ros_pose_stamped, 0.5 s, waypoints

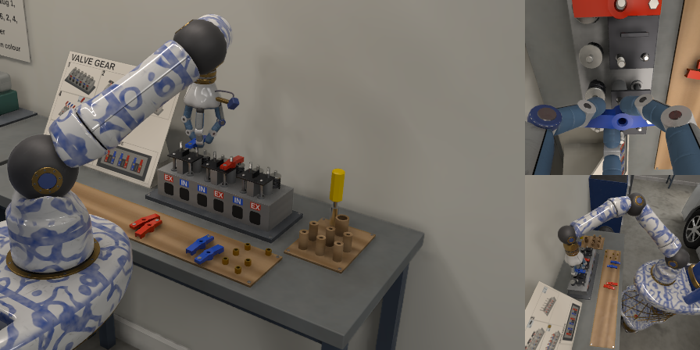R 578 58 158, 0 3 -100, -85 53 2, 21, tips 0 -17 146, 15 9 147, -18 10 147. Base. Camera -567 -798 737, 78 46 -43, 52 -85 4
pose: {position: {x: 0.5777, y: 0.0580, z: 0.1579}, orientation: {x: -0.485, y: 0.874, z: 0.015, w: 0.007}}
gripper: {position: 0.0207}
thumb: {thumb_x: 0.0000, thumb_y: -0.0166, thumb_z: 0.1460}
index: {index_x: 0.0153, index_y: 0.0086, index_z: 0.1466}
middle: {middle_x: -0.0184, middle_y: 0.0099, middle_z: 0.1466}
base: {forward: 0.0000, left: 0.0000, turn_left: 0.000}

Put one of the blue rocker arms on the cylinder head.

pose: {position: {x: 0.5777, y: 0.0576, z: 0.1372}, orientation: {x: -0.485, y: 0.874, z: 0.015, w: 0.007}}
gripper: {position: 0.0059}
thumb: {thumb_x: 0.0000, thumb_y: -0.0148, thumb_z: 0.1449}
index: {index_x: 0.0095, index_y: 0.0075, index_z: 0.1446}
middle: {middle_x: -0.0116, middle_y: 0.0084, middle_z: 0.1437}
base: {forward: 0.0002, left: 0.0000, turn_left: 0.000}
